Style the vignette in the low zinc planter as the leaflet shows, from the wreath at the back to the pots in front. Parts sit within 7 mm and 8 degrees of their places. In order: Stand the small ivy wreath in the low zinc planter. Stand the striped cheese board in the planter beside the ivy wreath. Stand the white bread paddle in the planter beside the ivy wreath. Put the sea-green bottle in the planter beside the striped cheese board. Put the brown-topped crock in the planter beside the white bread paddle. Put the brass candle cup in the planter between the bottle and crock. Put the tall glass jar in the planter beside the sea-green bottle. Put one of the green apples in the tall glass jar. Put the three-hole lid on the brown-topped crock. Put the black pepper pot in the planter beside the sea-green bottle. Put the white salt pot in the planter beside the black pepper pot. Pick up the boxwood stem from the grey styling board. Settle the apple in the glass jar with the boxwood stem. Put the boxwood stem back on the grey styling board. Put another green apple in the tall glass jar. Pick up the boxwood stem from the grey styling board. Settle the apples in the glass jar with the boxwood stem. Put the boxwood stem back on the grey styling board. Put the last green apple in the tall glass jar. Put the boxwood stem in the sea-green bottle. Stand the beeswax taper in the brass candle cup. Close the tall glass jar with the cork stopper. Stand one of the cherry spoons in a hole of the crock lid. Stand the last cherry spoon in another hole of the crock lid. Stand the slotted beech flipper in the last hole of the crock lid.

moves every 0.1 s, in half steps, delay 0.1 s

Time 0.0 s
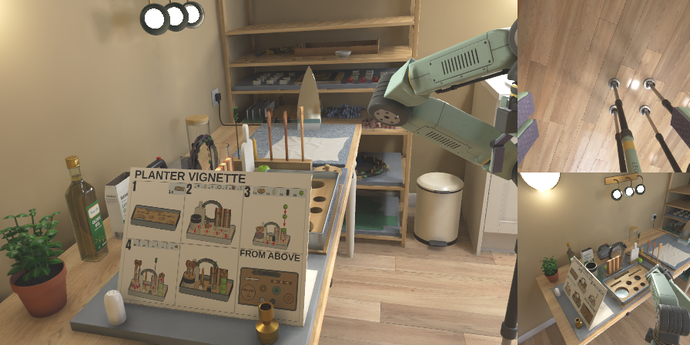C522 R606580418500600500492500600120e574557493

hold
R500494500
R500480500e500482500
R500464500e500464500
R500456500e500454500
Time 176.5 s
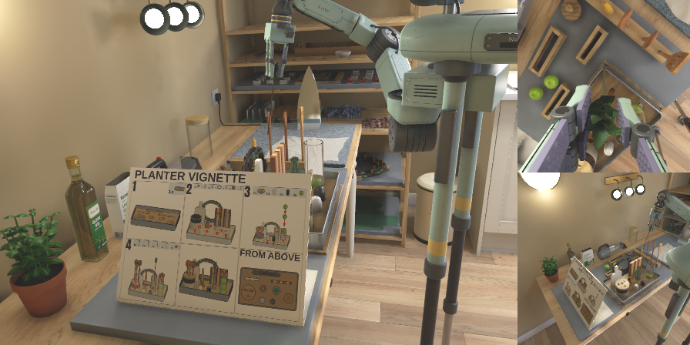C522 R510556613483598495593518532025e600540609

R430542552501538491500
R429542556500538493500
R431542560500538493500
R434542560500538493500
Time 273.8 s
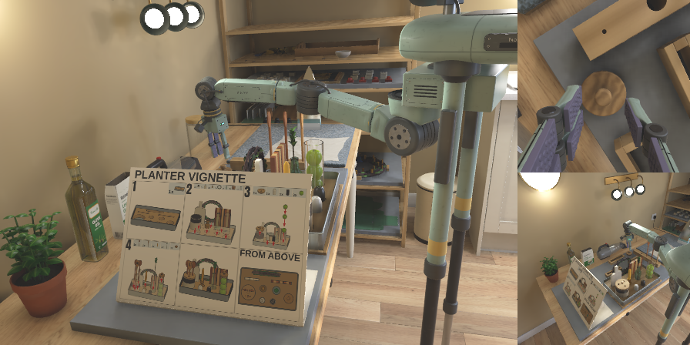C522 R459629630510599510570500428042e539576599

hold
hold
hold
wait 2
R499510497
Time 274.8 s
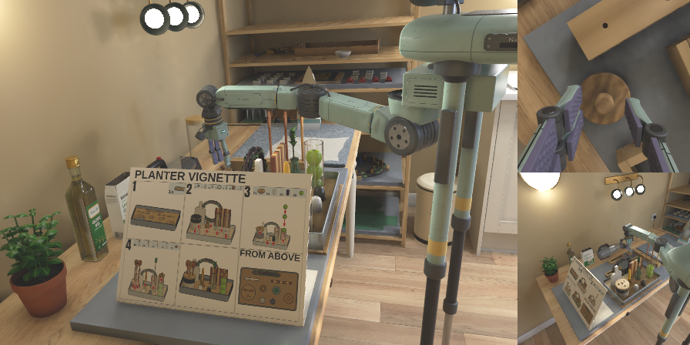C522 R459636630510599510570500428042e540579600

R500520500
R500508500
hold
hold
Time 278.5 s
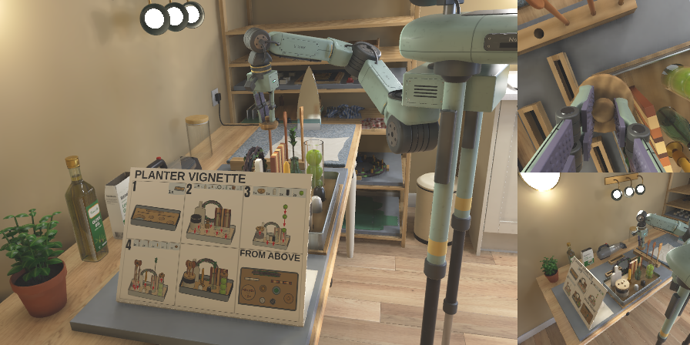C522 R504588598507599512582501443019e584551613

R537500474500496500500e524504507
R555500460500496500500
R573500448499494497500
R581502443499494497500
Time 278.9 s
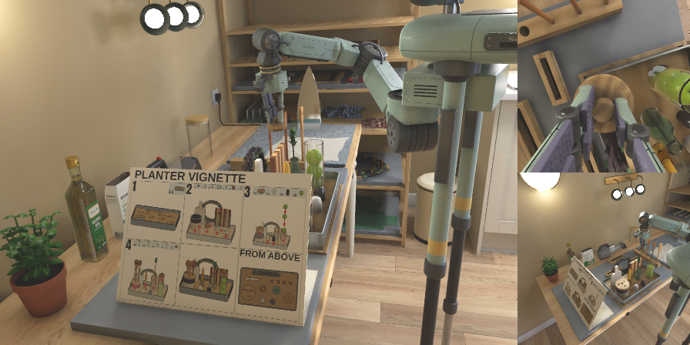C522 R512588592507599512583501445019e590551615

R581502443498494499500
R573504448498496499500
R561506454
R549510463
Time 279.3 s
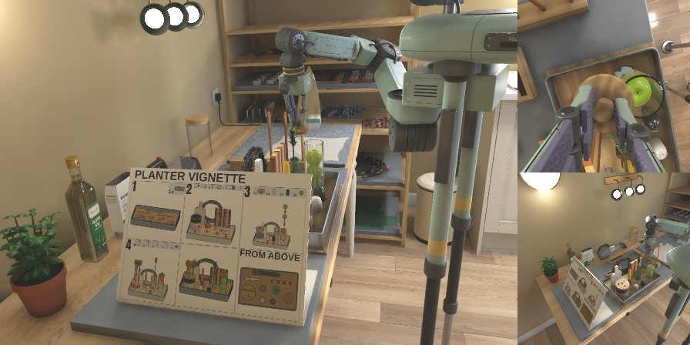C522 R529589581506599513586501448019e602551615

R537514474
R523514484498498499500
R511512491
R505506496498500499500
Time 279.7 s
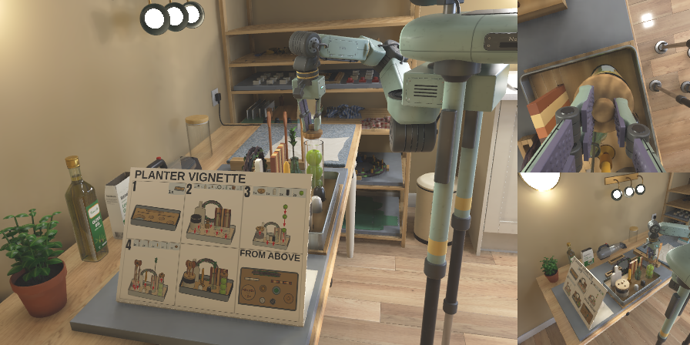C522 R537591575507599513586501449019e607552615

hold
R500500500
hold
hold
hold
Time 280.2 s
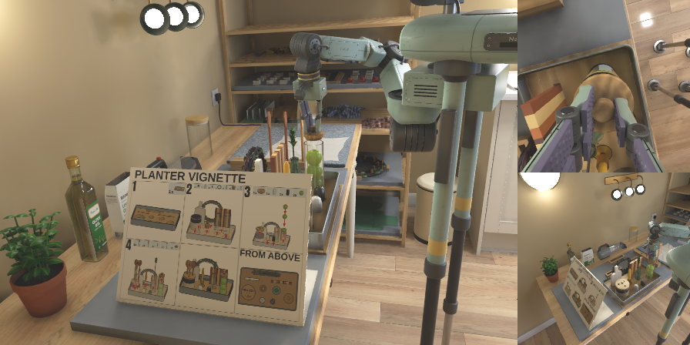C522 R538592574507599512586500449019e607552615

hold
R499506502
R499510502
R499514502
R499516502
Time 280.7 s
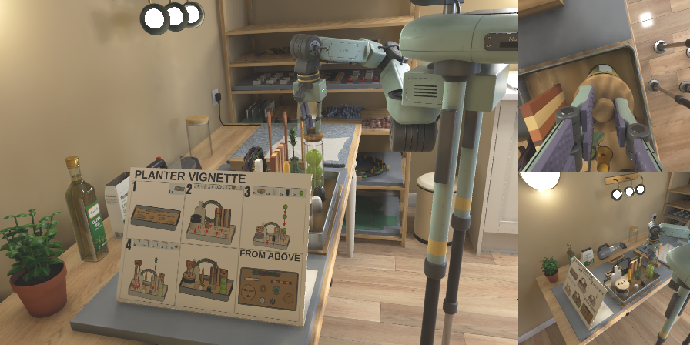C522 R538594574507599512586500449019e607553616

R499514502
R500510500
hold
R500502500
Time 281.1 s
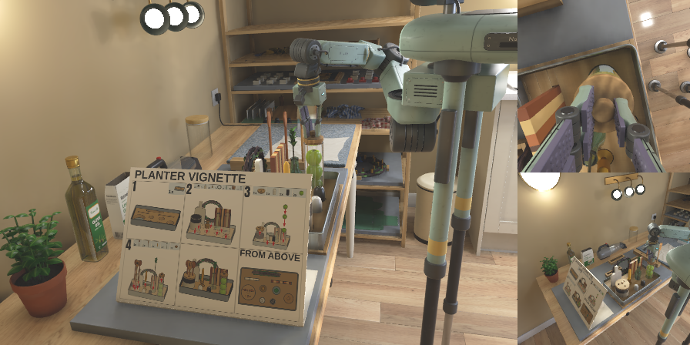C522 R537596574507599512586500449019e607554616

hold
hold
R500504500
R500508500
R500510500
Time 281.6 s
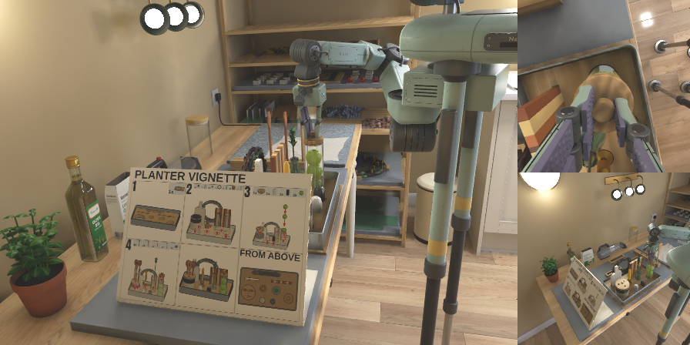C522 R537597574507599512586500449019e607554616

R500508500
R500506500
hold
hold
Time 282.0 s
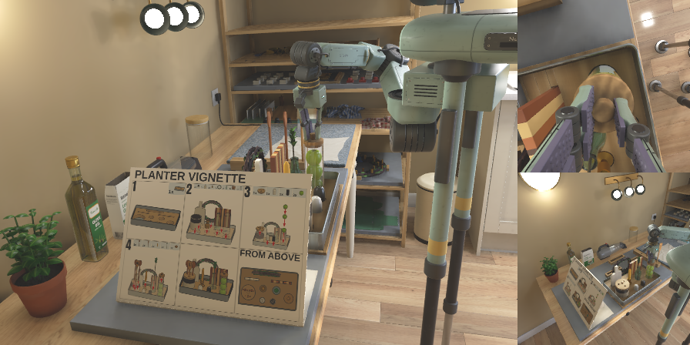C522 R537598574507599512586500449019e607555617

R500502500500500500516
hold
hold
hold
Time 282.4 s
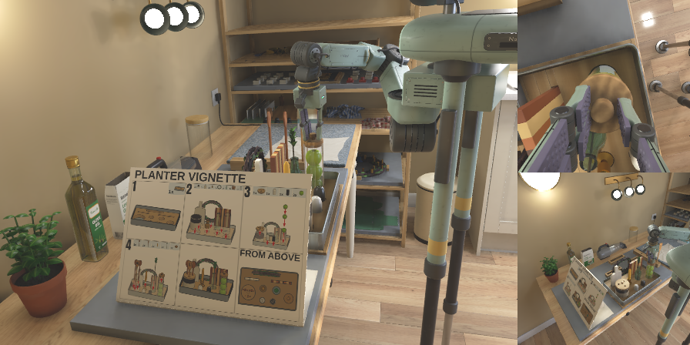C522 R538598574507599512586501449030e607555617

hold
hold
hold
hold
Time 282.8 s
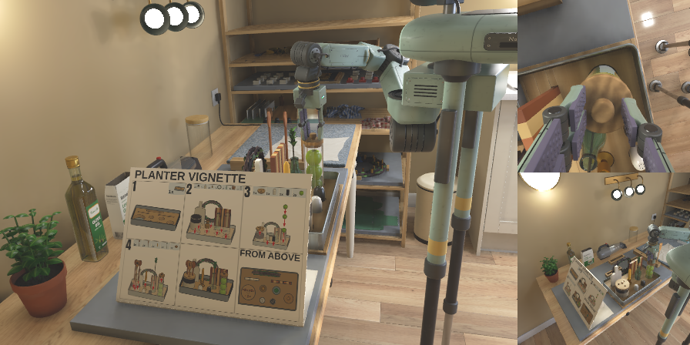C522 R537598574507599512586500449035e607555617

hold
R500490500
R500476500
R499458502
R498446506500500500495
